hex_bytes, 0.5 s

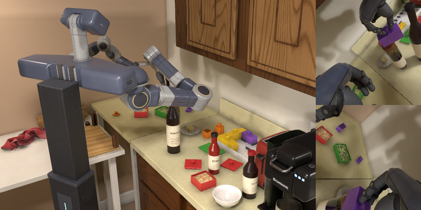R 10 657 1775, 23 97 -2, 20 -3 98, 11, tips 13 27 124, 24 51 125, 6 56 125, -10 43 56, -22 42 51. L -180 646 1861, -1 100 0, -98 -1 -19, 22, tips 15 -28 125, 24 -66 126, 7 -65 126, -10 -40 66, -22 -39 60. Base. Camera 971, -2 39 92, 100 5 0

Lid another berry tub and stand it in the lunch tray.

2F0853A3887B7E9A9BFFF8008008008008008008008008008008008008008008008087F97FF800800800C4F800800800800800800800800800800800800800800800800800800
